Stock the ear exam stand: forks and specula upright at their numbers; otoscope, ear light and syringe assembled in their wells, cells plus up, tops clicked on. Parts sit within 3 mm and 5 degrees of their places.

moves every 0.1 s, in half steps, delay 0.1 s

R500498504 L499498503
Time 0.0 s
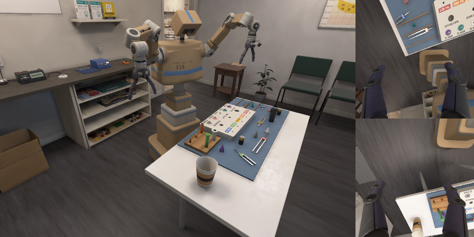C529 R457596488500600500583500556126t500426646i500574647e464521546 L634573607500600500417500444126t500575646i500426647e607509656

B503499503
B512498509
L501500502 B522497517
B529496522
R504498498 B529496523
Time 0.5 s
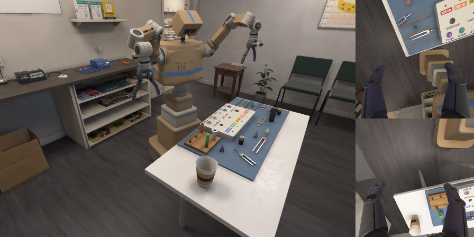C529 R467596479500600500580500560126t500426646i500574647e471521537 L639574605500600500420500440126t500575646i500426647e610510653

B525496520
B516498512
hold
hold
hold
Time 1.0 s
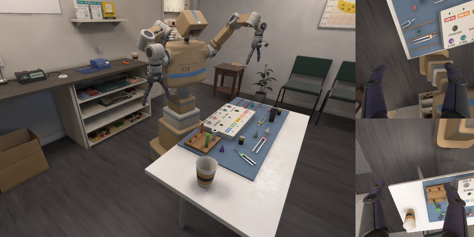C529 R477596471500600500578500563126t500426646i500574647e479521530 L644573604500600500422500437126t500575646i500426647e613509651

hold
hold
hold
hold
hold
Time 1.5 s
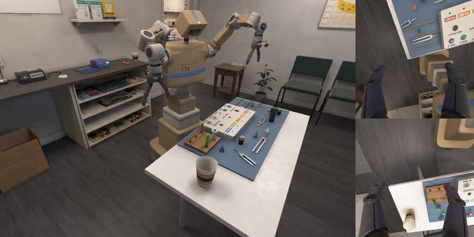C529 R477596471500600500578500563126t500426646i500574647e479521530 L644573604500600500422500437126t500575646i500426647e613509651

L500502500497502499500t500489500i500511500
L501504493496502500500t500488500i500512500
L505508487493504499500t500489500i500511500e507504501
L506510478488506498500t500493500i500511500
L509514470486508497500t500494500i500511500
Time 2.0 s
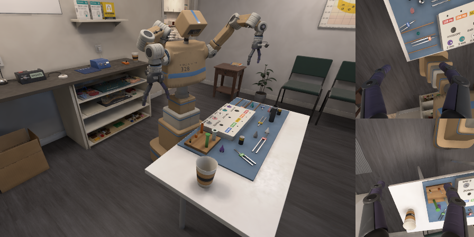C529 R477596471500600500578500563126t500426646i500574647e479521530 L645575601501600495420498440103t500560647i500441647e615510653

L510518463481510497500t500495500i500511500
L512522458479512496500t500494500i500511500
L513524455476512495500t500493500i500511500
L514526452478512494500t500492500i500511500
L513524455478512494500t500492500i500511500e539536505
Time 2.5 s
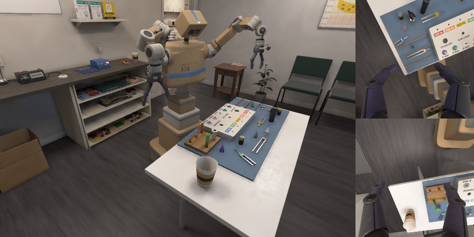C529 R477596471500600500578500563126t500426646i500574647e479521530 L648582588503598478414491449075t500550647i500458647e623516656

L513526455478512494500t500492500i500512500
L513528455477510492500t500492500i500506500
L513528455477510492500t500493500i500505500
L511528456477510492500t500489500i500504500
L511530456477512492500t500496499i500507498
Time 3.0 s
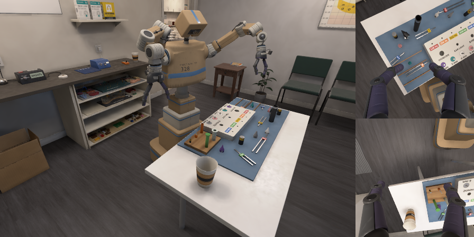C529 R477596471500600500578500563126t500426646i500574647e479521530 L652589575506591460409488459052t500537647i500469647e631524658

L513532455479512492500t500483496i500528491
L512532458479510492500t500494499i500507499
L512532458479510492500t500481495i500520493
L512534458481510491500t500504502i500486504
L512534458481508491500
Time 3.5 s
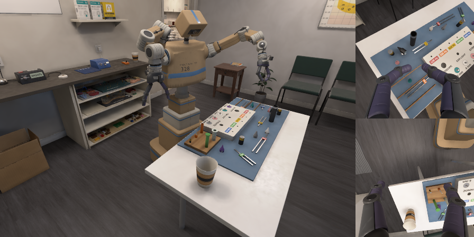C529 R477596471500600500578500563126t500426646i500574647e479521530 L655598563508582444405489471016t500520643i500488642e637533657

L513534460481508491500
L511534460480508489500
L511536460480508489500i500497500
L510538458480508489500
L512538458481508491500
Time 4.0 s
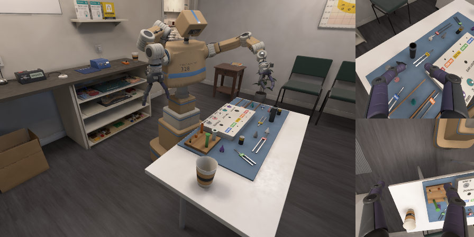C529 R477596471500600500578500563126t500426646i500574647e479521530 L659608551510571431402493479041t500529646i500471646e640543654

L511538460481508491500
L511538460483508490500
L511538460485506491500
L509536461488504492500
L508534464489502494500
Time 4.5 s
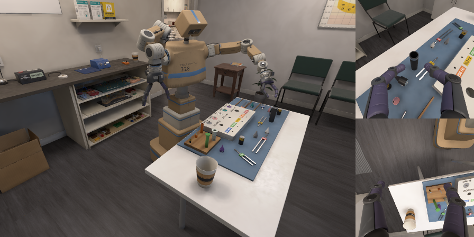C529 R477596471500600500578500563126t500426646i500574647e479521530 L662618539510561421401498486042t500529646i500471646e641555647

L507528471491502495500
L506522478
L503512486
L502506490
L501502497
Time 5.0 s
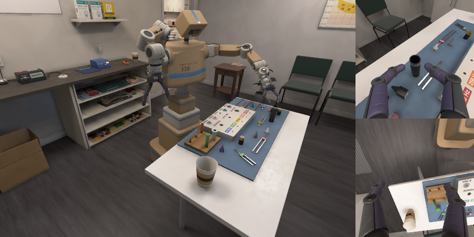C529 R477596471500600500578500563126t500426646i500574647e479521530 L664624533511558419401500487042t500529646i500471646e640561641

hold
hold
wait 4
L498494505
hold
hold
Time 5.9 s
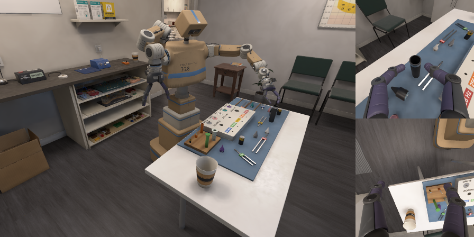C529 R477596471500600500578500563126t500426646i500574647e479521530 L664624533511557419401500486042t500529646i500471646e640561641

hold
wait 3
L499504498
L501512493
L502526484
L500534480500502500500
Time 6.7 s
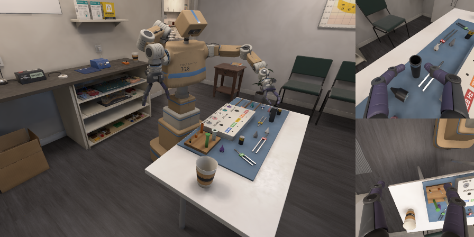C529 R477596471500600500578500563126t500426646i500574647e479521530 L664627531511558419401500487042t500529646i500471646e638564638

L499536478
L501530482
L500520489
L500512496
hold
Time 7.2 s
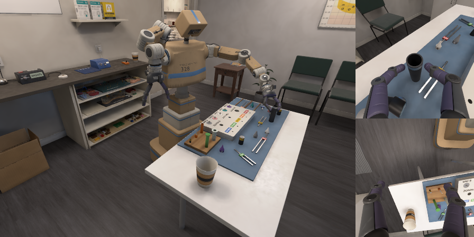C529 R477596471500600500578500563126t500426646i500574647e479521530 L664634527510558419401500488042t500529646i500471646e635571632

hold
hold
Lt500495500i500505500
hold
Lt500494500
Lt500495500i500505500
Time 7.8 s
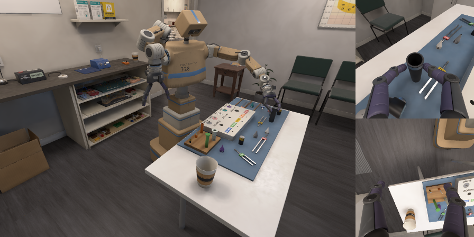C529 R477596471500600500578500563126t500426646i500574647e479521530 L665635526510558419401500487032t500524646i500475646e635572632

Lt500494500
Lt500499500i500501500
Lt500489496i500516495
Lt500479490i500531486
Lt500471485i500541477
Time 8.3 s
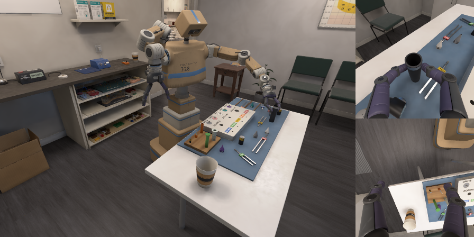C529 R477596471500600500578500563126t500426646i500574647e479521530 L665635527510558419401500487026t500520646i500478646e635572632

hold
Lt500472486i500541477
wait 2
L493486505
L486476508
L466464517
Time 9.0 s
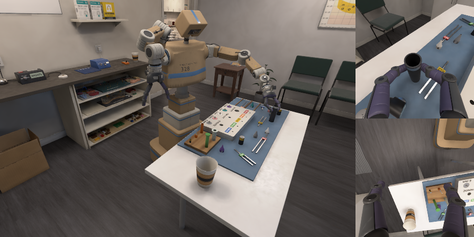C529 R477596471500600500578500563126t500426646i500574647e479521530 L664633527510557419401500487024t500519645i500478646e635569633

L441458525
L417456534
L404460539
L397468540502500499500
L396476541e500466511
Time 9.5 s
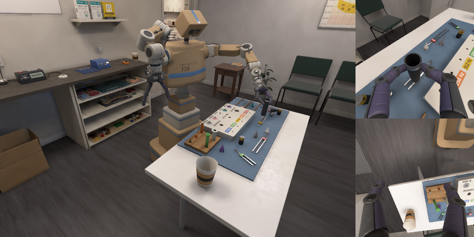C529 R477596471500600500578500563126t500426646i500574647e479521530 L646624534511557419401500487024t500519645i500478646e640557643

L392486542e496472500
L394494542
L397500538
L405504537
L428506529
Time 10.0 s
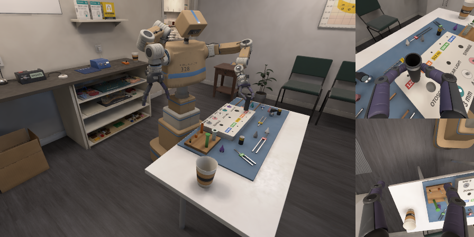C529 R477596471500600500578500563126t500426646i500574647e479521530 L618622544511558419401501487024t500519645i500478646e638552641

L453506518502500499500
L476502510
L493500505
hold
hold
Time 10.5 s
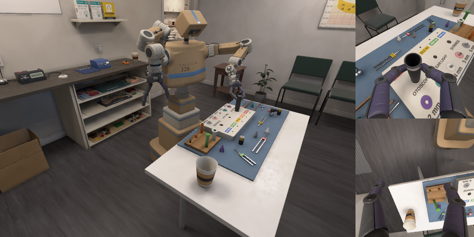C529 R477596471500600500578500563126t500426646i500574647e479521530 L610623547512558420401501487024t500519645i500478646e637552639

hold
L501498502
L501502502
L501506502
L501508502
L499508503t500473487i500542476
L499510503
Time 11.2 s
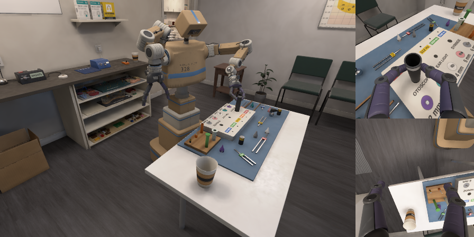C529 R477596471500600500578500563126t500426646i500574647e479521530 L610625547512559420401501487024t500519645i500478646e637554638

L499510503
L499510503
L499508503
L500508504
L502510504
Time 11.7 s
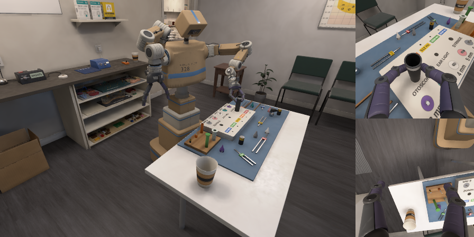C529 R477596471500600500578500563126t500426646i500574647e479521530 L610628547511558420401501487024t500519645i500478646e637556638

L501510502
L501508502
L499508503
L500508504
L499508503
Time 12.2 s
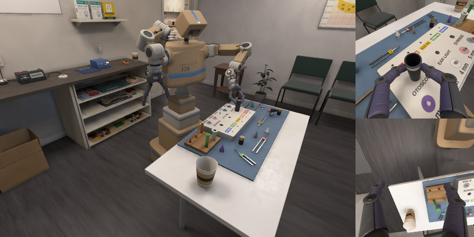C529 R477596471500600500578500563126t500426646i500574647e479521530 L610632547511559420401501487024t500519645i500478646e638559637

L501504502
hold
hold
Lt500479491i500533484
L499498503t500493498i500512497
Lt500501500i500499500
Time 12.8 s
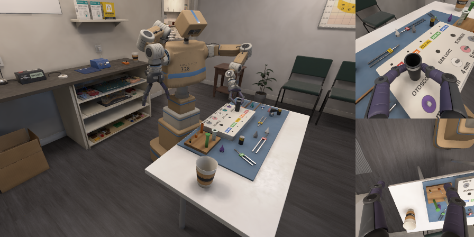C529 R477596471500600500578500563126t500426646i500574647e479521530 L610633547512558420401501487025t500520645i500478646e638560637

Lt500503500i500497500
Lt500504500i500496500
Lt500507500i500495500
Li500497500
hold
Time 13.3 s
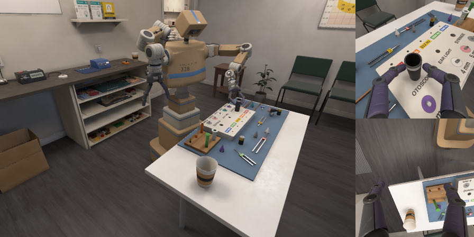C529 R477596471500600500578500563126t500426646i500574647e479521530 L610633547511558420401501487039t500527646i500472646e638560637

hold
hold
L500490511
L499482522
L500474539501498502500e507474521
L507472551502494504500
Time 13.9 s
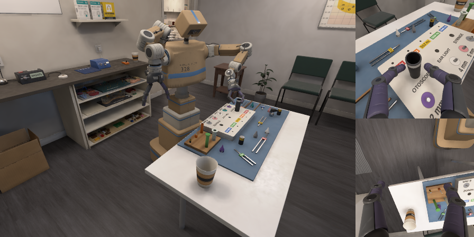C529 R477596471500600500578500563126t500426646i500574647e479521530 L610630551511559420401501486040t500529646i500472646e639557640

L530480555502490506500t500493499i500511498
L554494544504488505500t500497500i500503500
L581502522504486505500t500490498i500516496
L598506499502486506500t500502501i500497501
L607508484500488504500t500503501
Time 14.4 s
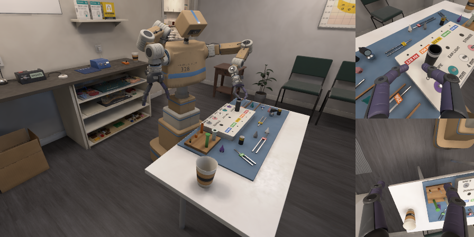C529 R477596471500600500578500563126t500426646i500574647e479521530 L625629559517561423403497476022t500521645i500482645e643555652

L609508479499490503500
L606510478498490501500e502510504
L605510481498490501500e500512496
L608510484499490498500
L607512491498492496500
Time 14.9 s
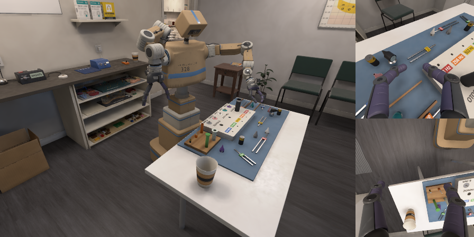C529 R477596471500600500578500563126t500426646i500574647e479521530 L654632553523561424406495467034t500526646i500475647e644559655

L608512497498492496500
L609514505498494494500
L603514512498494494500
L592516517498494494500
L570514516498496494500
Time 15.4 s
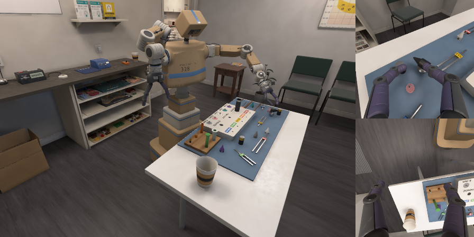C529 R477596471500600500578500563126t500426646i500574647e479521530 L681637554529559425407498463034t500526646i500475647e644566653

L543508514
L519502509
L504498505499498498500
hold
hold
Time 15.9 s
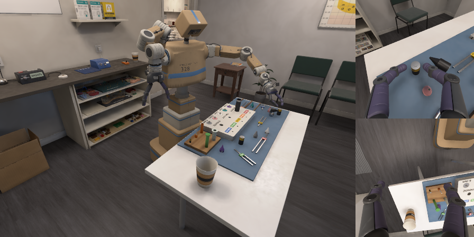C529 R477596471500600500578500563126t500426646i500574647e479521530 L687638555531558425408500462034t500526646i500475647e644568653

hold
hold
hold
L498496501
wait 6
L499506498
L499514494
L502526488
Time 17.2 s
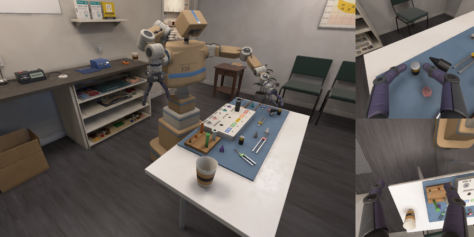C529 R477596471500600500578500563126t500426646i500574647e479521530 L687640554531558425408500462034t500526646i500475647e644570652

L503530488
L502524488
L501514493
hold
hold
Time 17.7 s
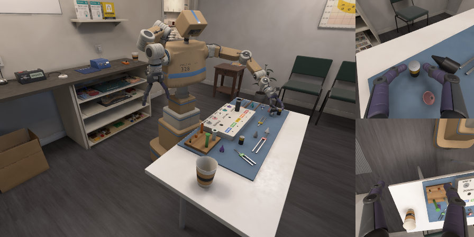C529 R477596471500600500578500563126t500426646i500574647e479521530 L688646552531558425408500462034t500526646i500475647e642575647

hold
Lt500495500i500505500
L499498503
Lt500495500i500505500
Lt500495500i500505500
Lt500495500i500505500
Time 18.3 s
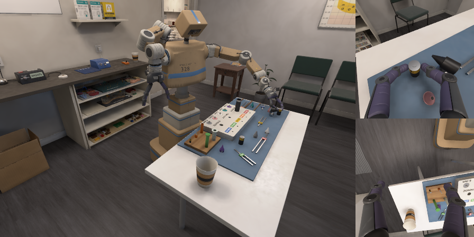C529 R477596471500600500578500563126t500426646i500574647e479521530 L688646552531558425408500462024t500520646i500480647e642575647

Lt500499500i500502500
Lt500493497i500512495
L499496503t500486494i500523490
Lt500481491i500528486
Lt500482492i500527487
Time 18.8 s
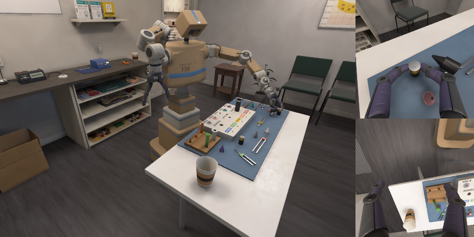C529 R477596471500600500578500563126t500426646i500574647e479521530 L688646552531558425408500462019t500518645i500482646e642575647

Lt500482492i500528487
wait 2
L496486502
L492472501
L481448502500502500500
L468430501500504500500
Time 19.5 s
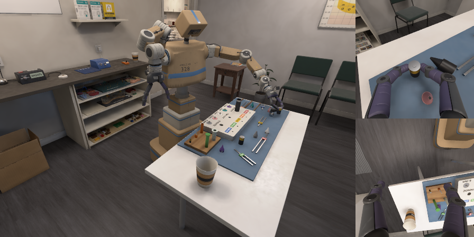C529 R477596471500600500578500563126t500426646i500574647e479521530 L687641552531558425408500462019t500518645i500482646e643571649

L447424499500506500500
L429430498503508501500
L416440497503510501500
L406454495501510502500
L400464495500510500500e495464498
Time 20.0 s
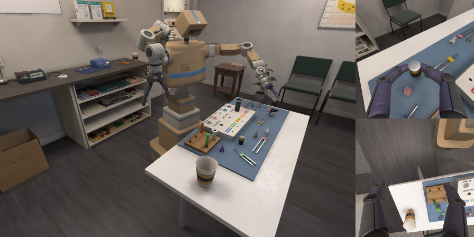C529 R477596471500600500578500563126t500426646i500574647e479521530 L668625550525559423405500468019t500518645i500482646e644558655

L396468497502512499500
L398468496503512501500
L395470495501512502500
L398470496501510502500
L398470496503510501500
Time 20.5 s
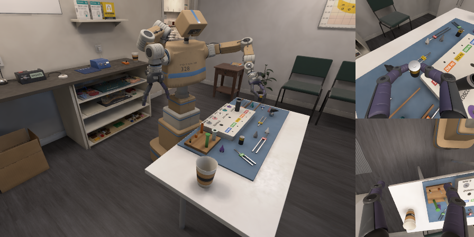C529 R477596471500600500578500563126t500426646i500574647e479521530 L642618549518560422403500477019t500518645i500482646e642550653

L395468495503512501500
L397472494500512500500
L401480497500510500500
L411488497501506502500e472476455
L434496498501504502500
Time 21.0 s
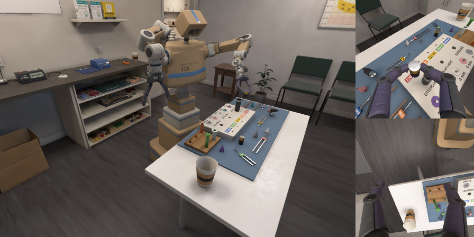C529 R477596471500600500578500563126t500426646i500574647e479521530 L616612547511560421401500486019t500518645i500482646e637543644

L456500499
L479500502500502500500
hold
hold
hold
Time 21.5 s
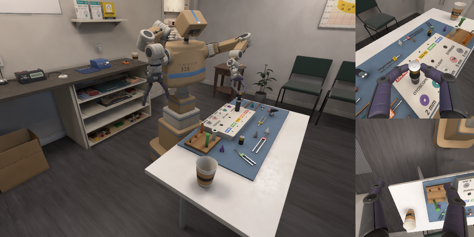C529 R477596471500600500578500563126t500426646i500574647e479521530 L610613547510561421401500487019t500518645i500482646e635542640

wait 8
L501500502
L501502502
L501506502
L502506504498498501500
L502508504
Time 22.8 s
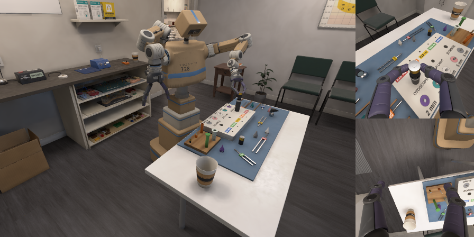C529 R477596471500600500578500563126t500426646i500574647e479521530 L610614547510560421401499487019t500518645i500482646e635543640

L502510504
L501508502
L499508503
L499508503
L499508503
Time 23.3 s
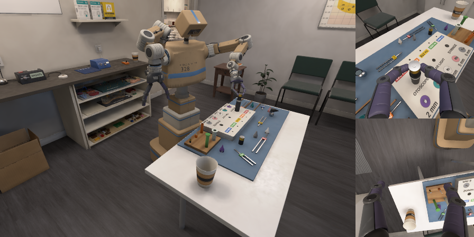C529 R477596471500600500578500563126t500426646i500574647e479521530 L610617547510560421401499486019t500518645i500482646e635545639

L502508504
L502508504
L501508502
L499508503
L499508503
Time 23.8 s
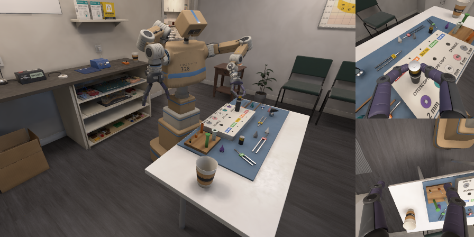C529 R477596471500600500578500563126t500426646i500574647e479521530 L610620547511560421401499486019t500518645i500482646e636548639

L499508503
L499506503
L499506503
L500504504
hold
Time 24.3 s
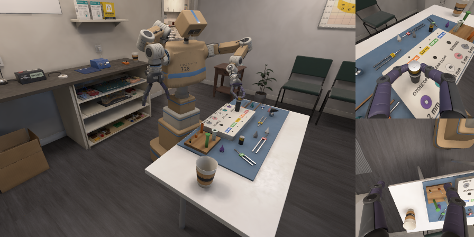C529 R477596471500600500578500563126t500426646i500574647e479521530 L610622547510560421401499486019t500518645i500482646e636550638

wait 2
L501498502t500491497i500515495
Lt500499500i500501500
Lt500502500i500498500
L499496503t500504500i500496500
hold
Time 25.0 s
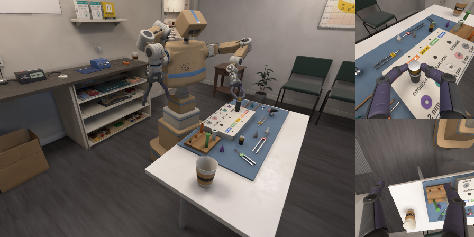C529 R477596471500600500578500563126t500426646i500574647e479521530 L610623547510560421401499486025t500520646i500479647e636550638

Lt500503500
Lt500502500i500498500
Lt500502500i500498500
hold
Lt500501500
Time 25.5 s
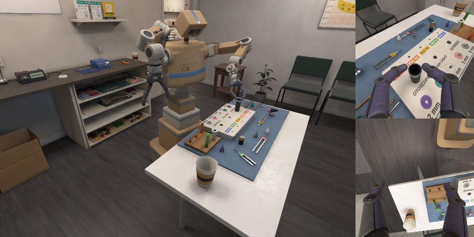C529 R477596471500600500578500563126t500426646i500574647e479521530 L610623547510560421401499486032t500525646i500476647e636550638

hold
Lt500501500
hold
L500492504
L500486509
L504478520503496501500
L513476531505490502500
L527484543508482503500
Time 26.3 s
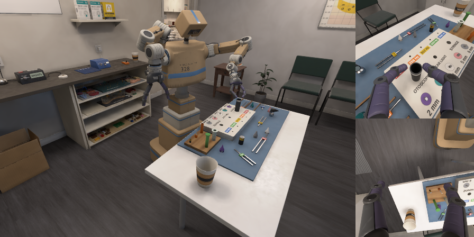C529 R477596471500600500578500563126t500426646i500574647e479521530 L611619550512561422401499483033t500525646i500476647e636546641

L543500553511470506500e495474509
L555516561512462508500e492476501
L561528565513456505500
L565536564512456503500
L562540563510456502500
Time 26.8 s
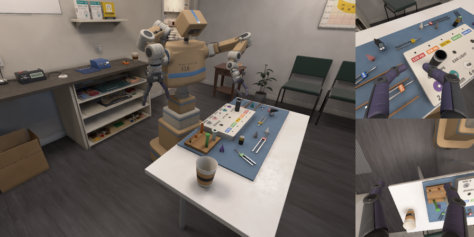C529 R477596471500600500578500563126t500426646i500574647e479521530 L626624565532570436412497453033t500525646i500476647e635541642

L562546563507456501500e501528482
L559550562506456498500e501538478
L558552558504460498500
L551550552501468497500
L543542545501476497500
